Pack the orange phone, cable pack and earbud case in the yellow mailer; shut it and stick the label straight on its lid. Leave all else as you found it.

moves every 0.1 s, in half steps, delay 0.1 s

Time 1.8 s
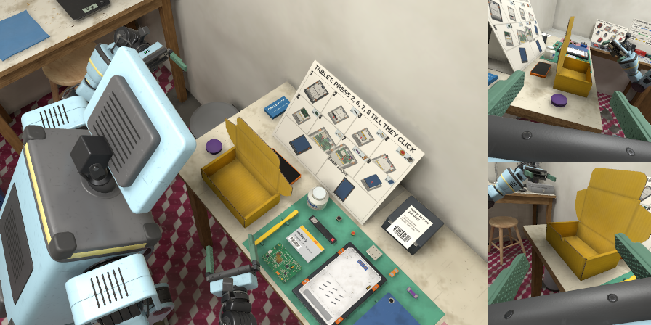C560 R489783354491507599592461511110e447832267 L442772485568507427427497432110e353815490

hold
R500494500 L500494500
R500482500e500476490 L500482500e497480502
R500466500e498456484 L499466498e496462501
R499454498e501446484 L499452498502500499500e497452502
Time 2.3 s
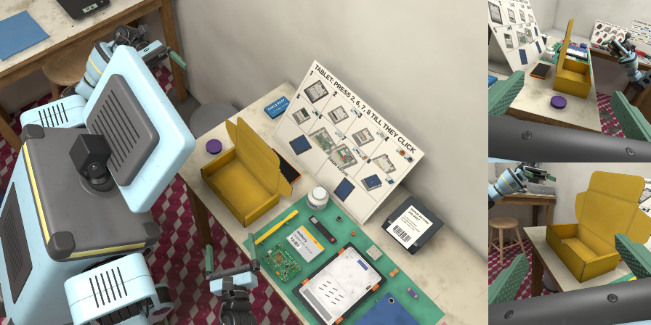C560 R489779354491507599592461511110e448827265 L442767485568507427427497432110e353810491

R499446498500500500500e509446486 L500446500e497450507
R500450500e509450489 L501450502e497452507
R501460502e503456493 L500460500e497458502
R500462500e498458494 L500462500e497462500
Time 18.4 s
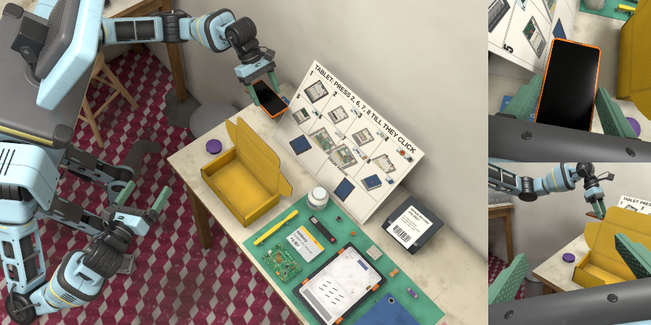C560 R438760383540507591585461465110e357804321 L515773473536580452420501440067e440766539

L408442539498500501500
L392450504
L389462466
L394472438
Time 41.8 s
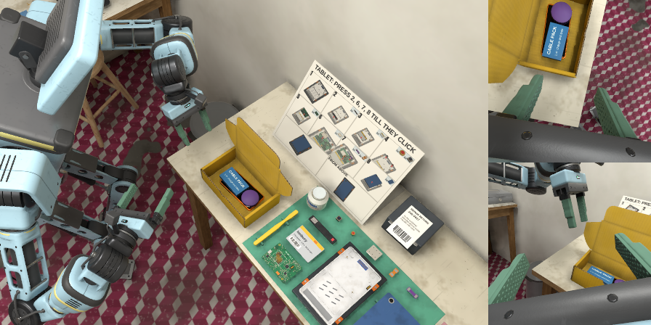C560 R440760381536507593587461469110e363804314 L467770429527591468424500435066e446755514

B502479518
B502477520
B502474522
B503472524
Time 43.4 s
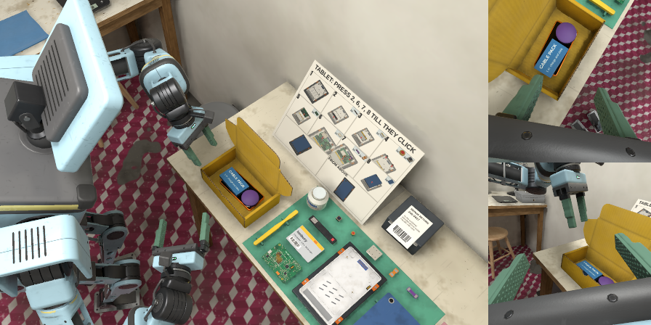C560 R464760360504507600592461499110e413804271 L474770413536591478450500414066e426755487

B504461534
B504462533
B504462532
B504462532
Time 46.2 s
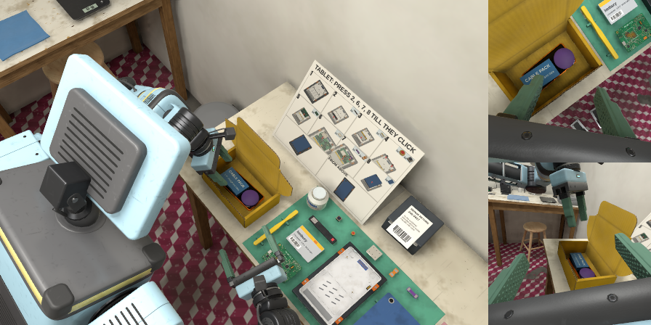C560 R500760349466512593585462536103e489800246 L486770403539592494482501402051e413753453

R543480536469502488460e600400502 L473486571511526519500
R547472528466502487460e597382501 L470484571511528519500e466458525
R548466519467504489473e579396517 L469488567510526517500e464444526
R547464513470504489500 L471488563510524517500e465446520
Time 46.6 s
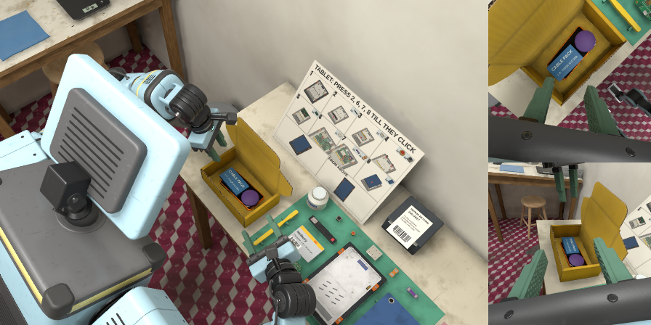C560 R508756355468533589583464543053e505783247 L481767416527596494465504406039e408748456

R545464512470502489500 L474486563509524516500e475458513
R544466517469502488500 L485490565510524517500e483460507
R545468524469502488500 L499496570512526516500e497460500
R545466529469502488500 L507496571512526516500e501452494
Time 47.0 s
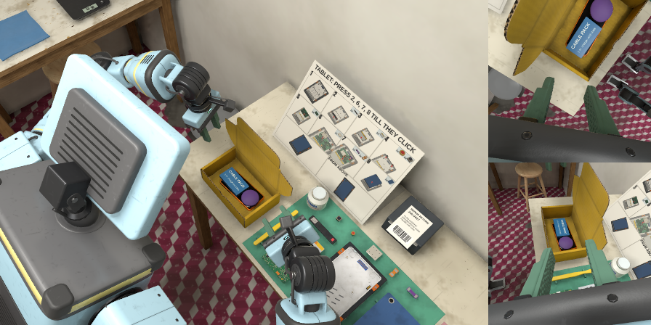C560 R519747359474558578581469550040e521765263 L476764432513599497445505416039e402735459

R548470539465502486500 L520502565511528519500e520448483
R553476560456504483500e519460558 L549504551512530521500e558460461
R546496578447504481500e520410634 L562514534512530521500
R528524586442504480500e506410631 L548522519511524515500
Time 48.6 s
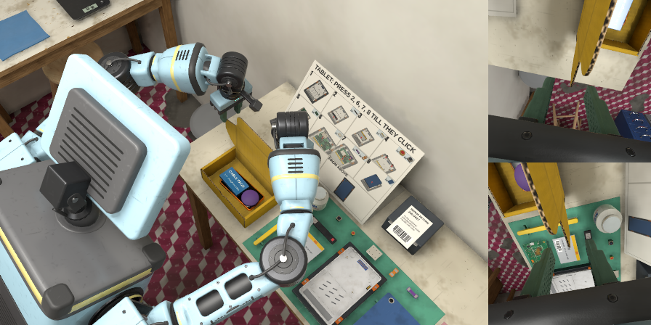C560 R530768393506599492579500562040e519728322 L488768447494599508421500438039e417728449

R498552494 L488546497
R503556493 L490554500
R502546496500500500460 L496544501500498500460
R500528497 L497528502
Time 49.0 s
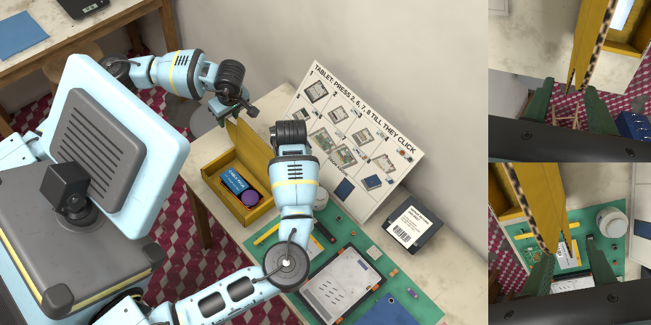C560 R531778392506599492579500562040e520734320 L486777447494599509422500438039e414734452

hold
hold
hold
hold
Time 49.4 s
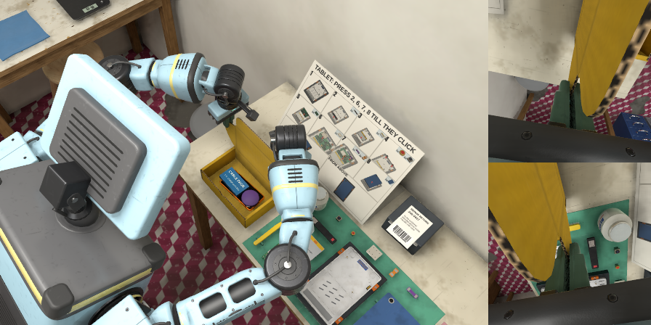C560 R531780392507599492579500562003e521734320 L486780447493599509422500437002e414734452

R499500498500502500500 L499500498500498500500
R495500496500516500500 L495500494500484500500
R487500492500534500500 L492500489499466498500
R480500490500550500500 L488500484500450497500
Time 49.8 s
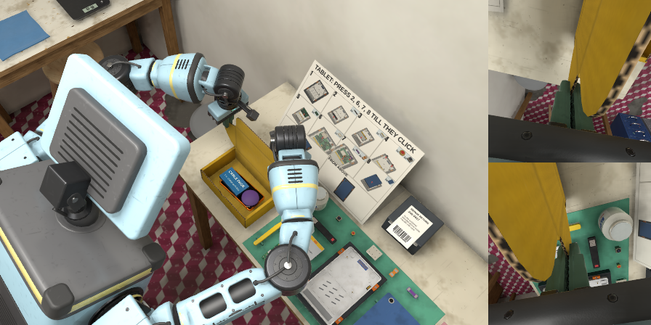C560 R530780391506599492584499554002e521735319 L485780446493599508428500431002e414734452

R476500490502560499500 L485502479499442496500e490494507
R475500493502562499500 L487502475499438496500e492498506
R472502495500564500500 L488502474499436496500e494502505
R472502498502566499500 L493502473499436496500
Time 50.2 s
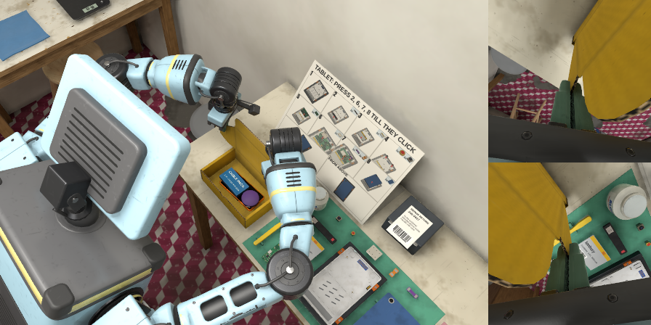C560 R525780389503600492599498513002e522735317 L482780442492599505465502406002e412734453

R471502501502564499500 L496502471498436494500
R471502504503564500500 L498502470500436493500
R470502507504562499500e500496500 L501502470499438491500
R470502509506562498500 L503504470499438491500
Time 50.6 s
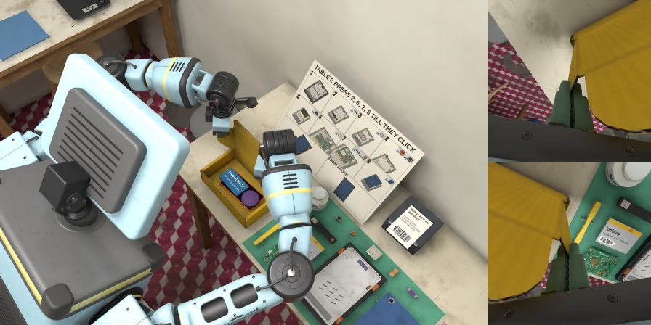C560 R519781389500600494593497464002e522735316 L481780436493600502513503401002e411735454

R471504511506562498500 L505504469499438488500
R471506511512560496500 L507506468501440484500
R470508509514554492500 L504508468503446480500
R471512504518542487500 L499512468507460475500e479500512
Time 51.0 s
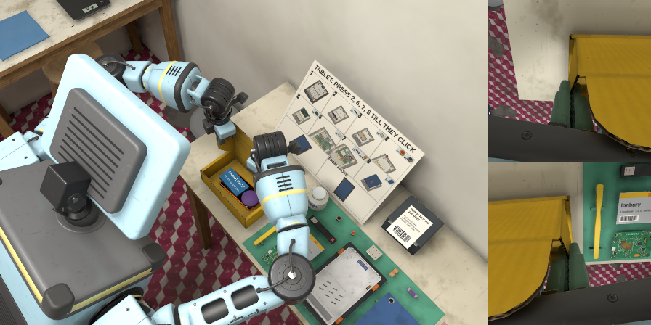C560 R514782391503600502567499426002e523736314 L481781431501600502557502418002e409736455

R472518498522526482500 L495516472513474471500e470496517
R474522494524512475500 L488520474518488467500
R476526490523502471500 L485524476523498466500
R477530489522498469500 L485528479524506468500
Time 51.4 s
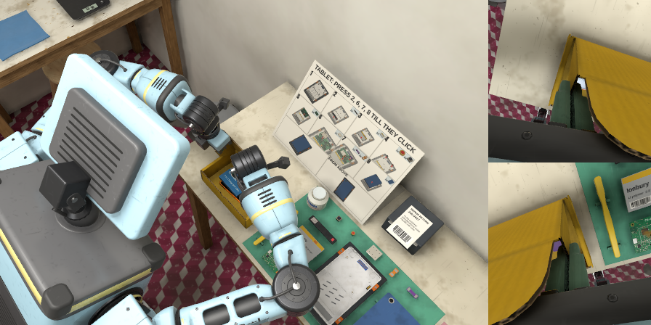C560 R509786389520596518552505415002e525737307 L479785426521596516572497430002e403736459

R480530490521494468500 L484528482525510470500
R483532490518490467500 L486530483526512471500
R486532491515490467500 L488530484526512474500
R490528493512490469500 L489526485524512478500
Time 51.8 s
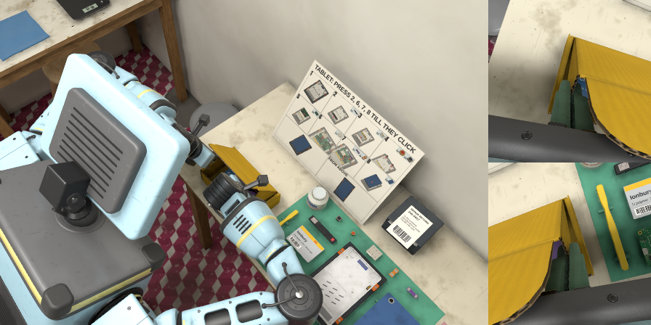C560 R506792386543584535556505418002e526741304 L475792424542584535568496427002e400741461

R492524496508490474500e498510511 L491520487520512483500
R493514500 L496512488
R494506502499498496500 L500502490502508499500e500496500
Le500492500
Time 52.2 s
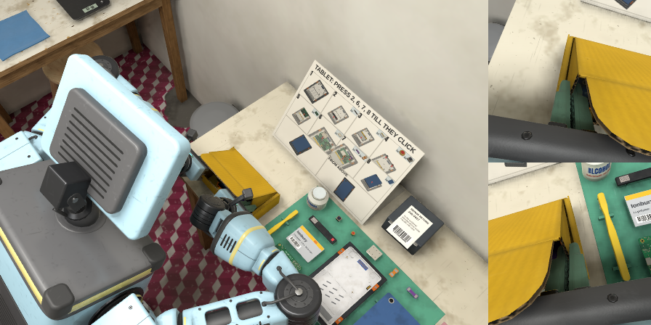C560 R505796385552574542560503420002e526742305 L474795424551574543565499424002e400743461

hold
L504500492
L504500492497506500514
hold
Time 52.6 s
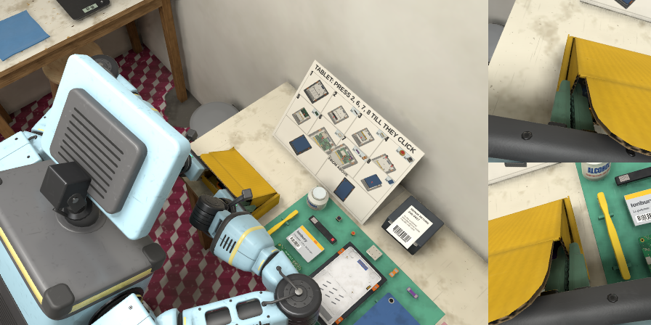C560 R505796385552574542560503420002e526743305 L474795424551574543565499424002e400743461

L503500493500504500500
hold
L498496497
L486480488
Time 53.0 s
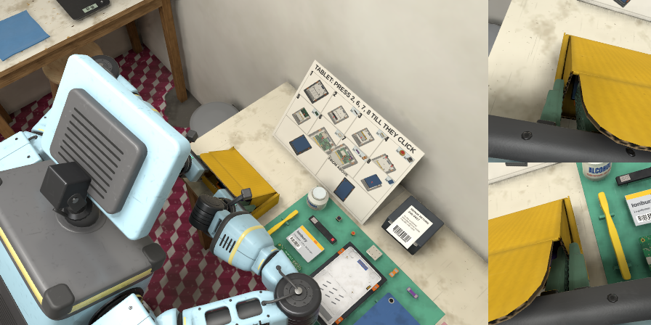C560 R504796385552574542560502420002e526742305 L474795423552574542564499423016e400743460

L471462484497502500500
L458458500484502499500
L448466520467500499534e395486536
L449476535446500497500e352500538
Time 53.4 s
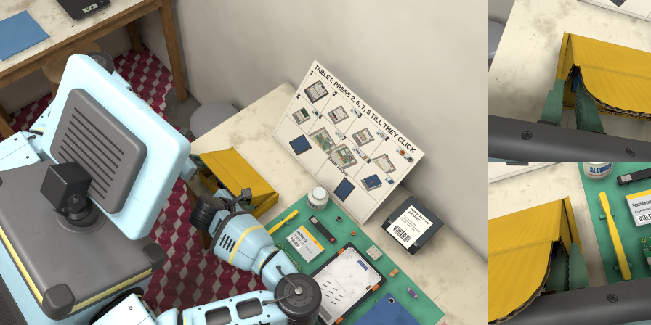C560 R504796385552574542561502421002e526742305 L467788422553577535563492423016e389740465

L461484535430500496500e341512526
L480486517422500495500e367520510
L500482497419500494500
L511486487418500495500
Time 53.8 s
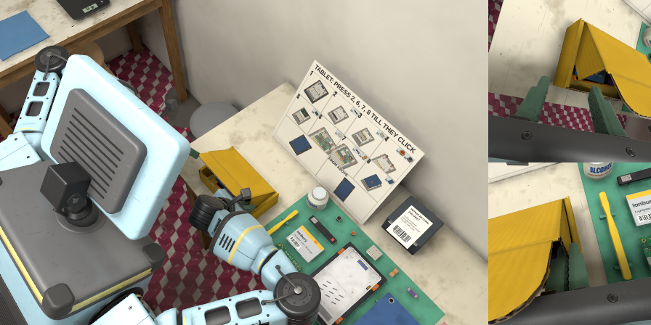C560 R504796385552574542561502421002e526742305 L460784426556582492562452438050e361743468

R503504500 L511484485417500494500
L509478489418500492500
L510478490419500494500
L511476492418500495500
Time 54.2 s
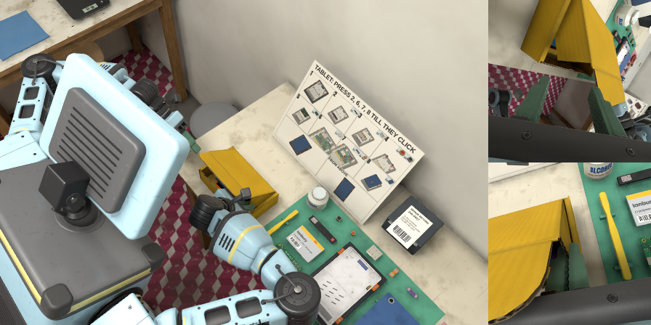C560 R504796385552574542561502421002e526742305 L462780423560559447559422479050e354752467

L510474490418500495500
L510474490419500494500
L512474489427500494500
L523482474449500495500
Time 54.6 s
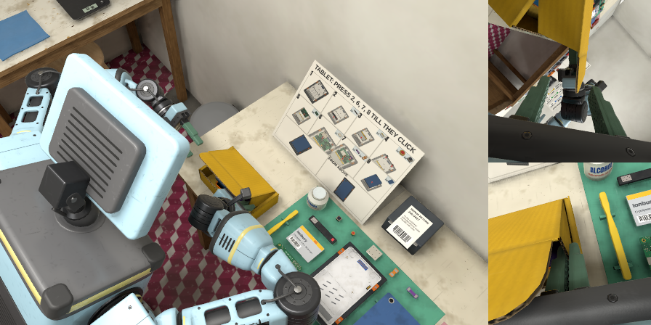C560 R504796385552574542561502421002e526742305 L465774422562516424555421528050e354766464

L534492458473502497500
L536496454489502498500
L529500462497500500460
L516500478500500500460
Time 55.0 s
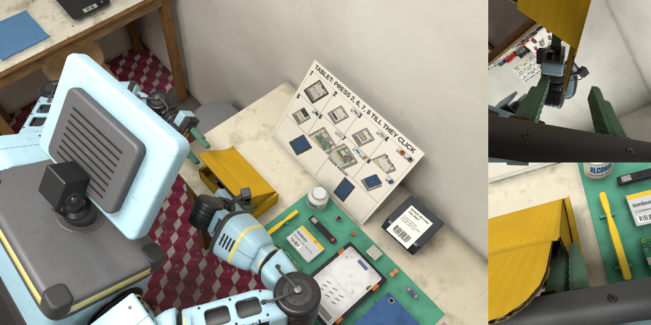C560 R504796385552574542561502421002e526742306 L471772414562500422553427542050e362772463

L504500492500500500460
L500500500500500500467
hold
hold
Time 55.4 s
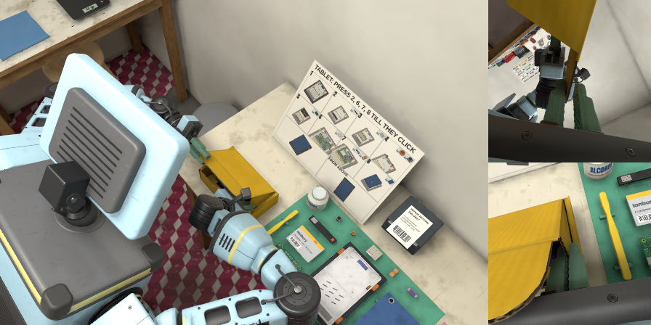C560 R504796385553574542561502421002e526742306 L472772412562500422553427542003e362772463

hold
hold
R500500500
hold
hold
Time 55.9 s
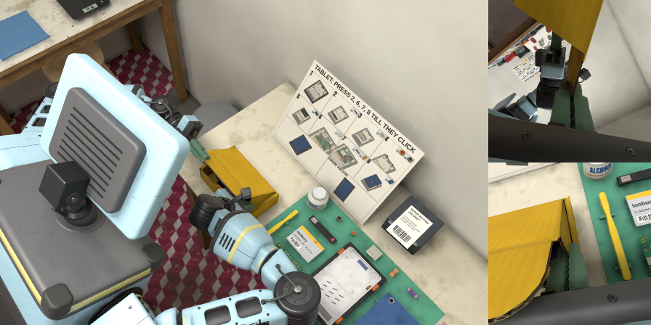C560 R504796385552574541561502421002e526742306 L473772412562500421554427542002e362772463

hold
R500500500
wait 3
R500500500500500500515
R500500500500500500514
hold
hold
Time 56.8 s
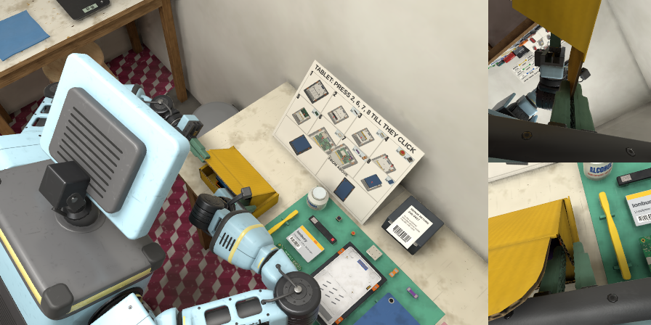C560 R504796385552575541561502421017e526742305 L473772412562500422553427542002e362772463

R498496497
R486482488
R478466476500496500500
R480460465495486504500
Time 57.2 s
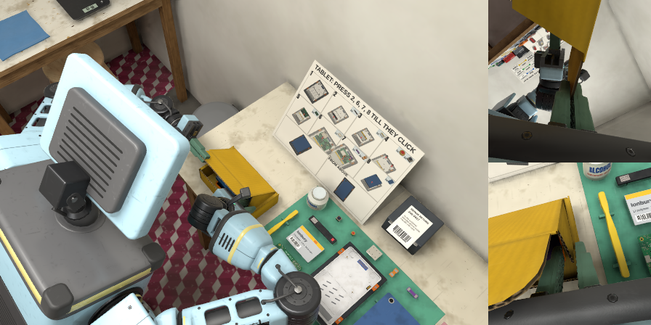C560 R502793384552575542561502421016e526740304 L473772412562500422553427542002e362772463

R491462457490472507500
R512476452487456512500e510468384
R527488451482444516540e502464363
R524490468481438518540e494468389 L499504498505500494500
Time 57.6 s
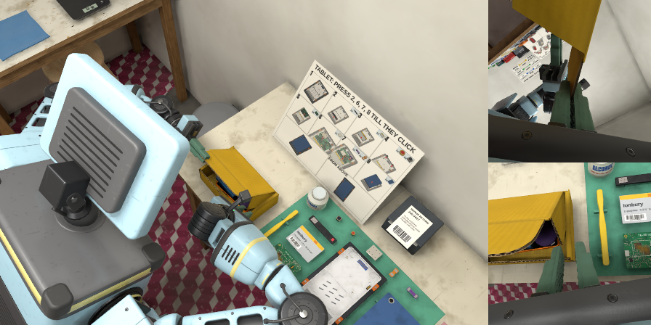C560 R502786374535581547579500439016e527733282 L472772412562500422553427542002e362772463

R517484493483438517540e492476437 L495508496513500483500e497502500
R513482508483438517530 L493514493521500475500e494518495
R511478512483438517500 L491518494529500465500e492528489
R511478512483438517500 L491522494534500455500
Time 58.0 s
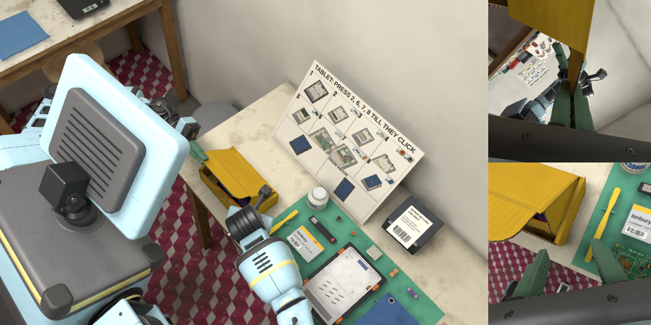C560 R506783372502590544598507481062e526729274 L471774411562500422541415533002e360775461

R511478512480432520500 L493528493541500448500
R507478517480430520500 L494530495547500442500
R490480537481434518500 L498532497547500439500
R469488559483444514500 L500532500549500438500
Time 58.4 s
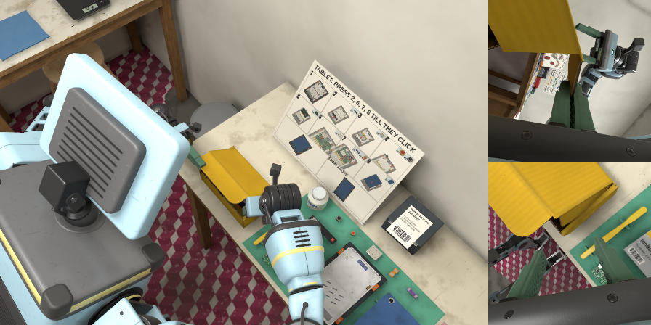C560 R508778376472593524594521528062e527730289 L469780409562500422504400503002e359783457

R447496580487458509500 L504530505548500440500
R435502591492472506500 L507528507545500443500
R433504592494478505500e461496617 L510524507542500445500
R438506584495482504500 L510518507538498450500
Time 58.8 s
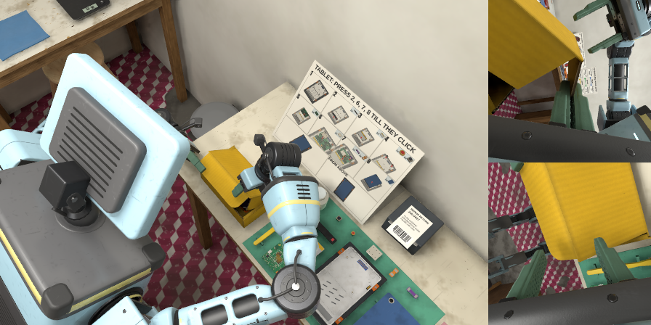C560 R496777394460591506580532552062e521730317 L470787410562500421461413470002e360791452

R447510563497488502500 L510512507530498463500
R456514542500492503500 L506508505520500476500
R466518522501496502500 L503502500505500494500
R474518512 L496496495491500511500
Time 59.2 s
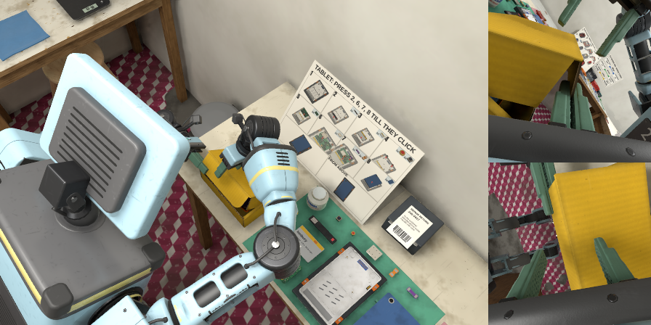C560 R485779406457591500574535558062e515732330 L472790412562500421443431455002e362794450

R484512504500500500500 L491488491475500530500
L489482491464500543500e488470521
L491476491459500549500
L493474493459500552500
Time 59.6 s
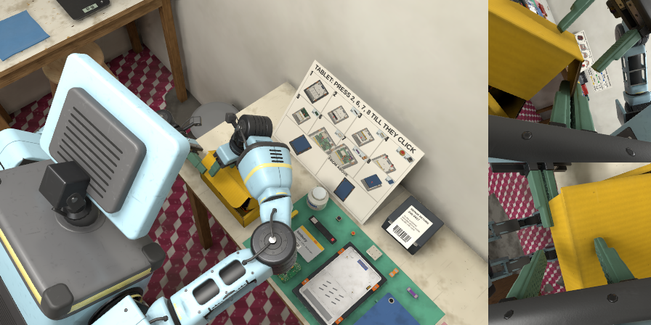C560 R483781407458591500574534558062e514733331 L470787410562500422464411471002e359788454

L495476496464502546500
L496480501470502537524
L483488517482500523500
L471498538495500506495
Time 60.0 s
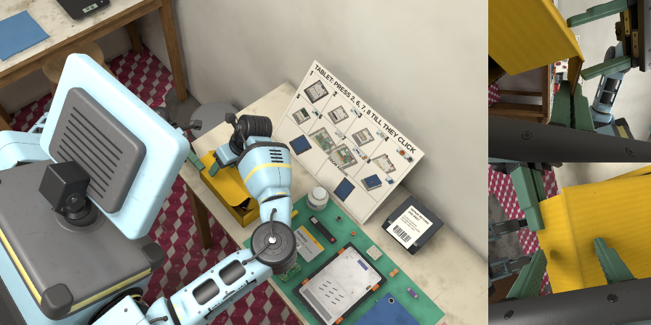C560 R482781407458591500574534558062e514733331 L469782409562500422493400494006e359784457

L470502554507504493500
L481504563517508483500
L514506561531514468500
L549506554547518452500
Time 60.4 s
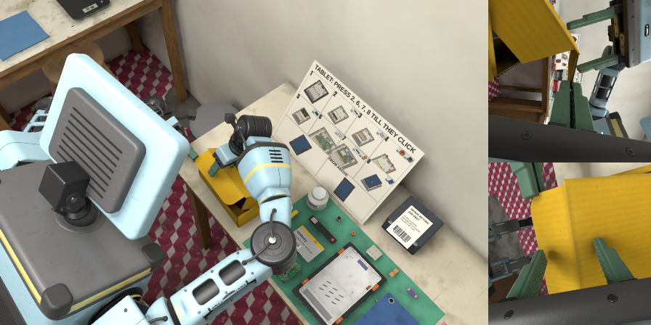C560 R482781407458591500574535558062e514733331 L464782420560501420490401491002e354781457

L570506553554520441500
L578506550556522437500
L584516538558524436500
L586534524560522440500
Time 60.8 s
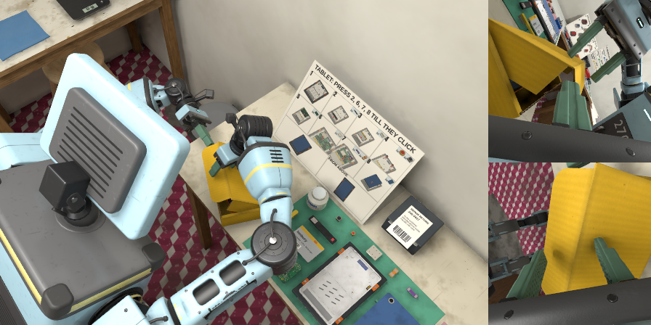C560 R483781407458591500574534558062e514732331 L478784433548511413444428460000e383782456

R500500500500500500500 L496498498497498502500
hold
hold
hold
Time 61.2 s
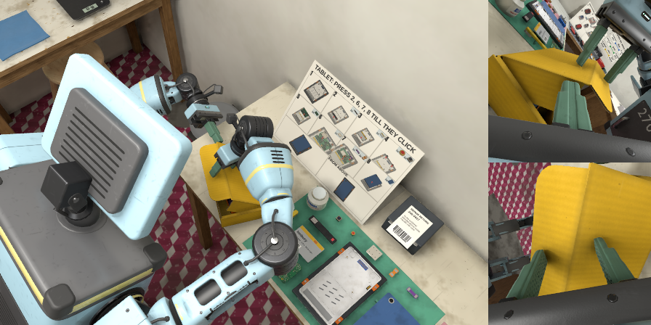C560 R483781407458591500574534558062e515732331 L479785434547512413440432458000e382783455

hold
hold
hold
hold
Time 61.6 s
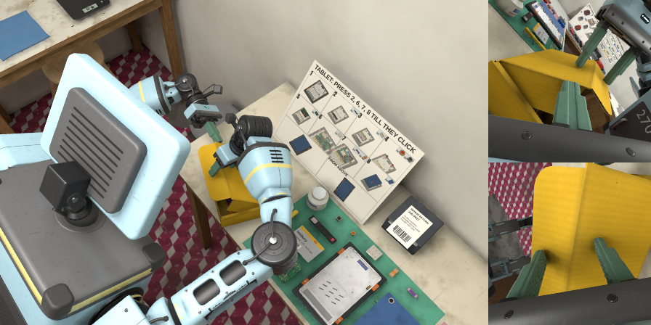C560 R483781407458591500574534558062e514732331 L480785434547512413440432458000e382783455

L490500503494504512540
L477498506487506527500
L467494509481506538500
L459490508473508549500
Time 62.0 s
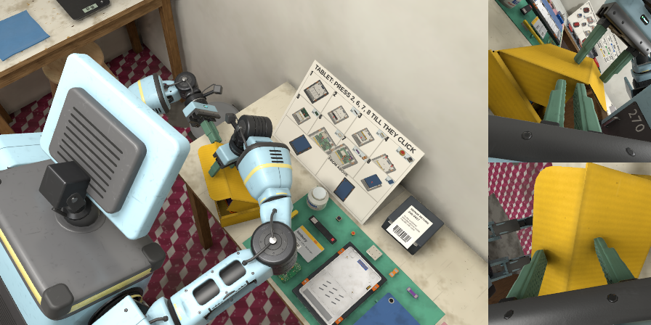C560 R483781407458591500574534558062e514732331 L476784435543512411449422465026e381781457

L458488500470510554500
L464488494470512554500
L470486489470512554500
L476486483472510550500
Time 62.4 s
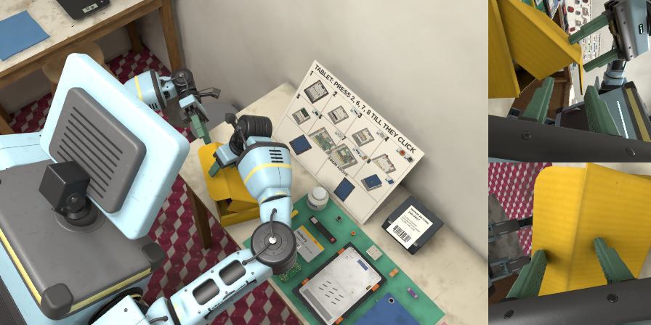C560 R483781407458591500574534558062e514732331 L468782435532506405483402487040e379779458

L486490473480506537500
L496494464488504524500
L506498456494502512500e497500500
L510500456
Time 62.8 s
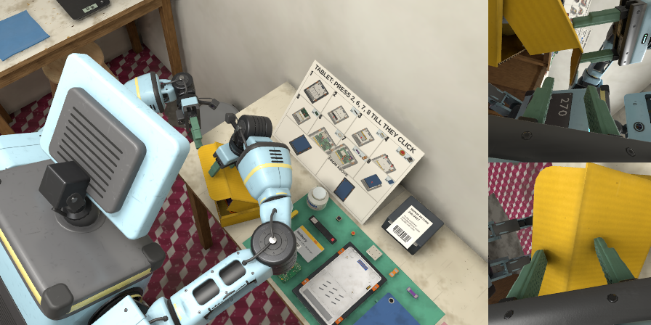C560 R483781407458591500574534558062e514732331 L466780428526501404508400501040e378779458

L510498459
L509500464500500500460
L506500481
hold
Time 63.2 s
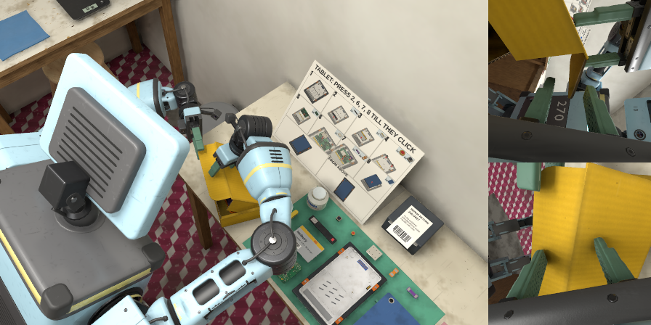C560 R483781407458591500574534558062e514732331 L468780420526501404508400502023e378780458

hold
L500502500
L502504499500500500500
L502506499
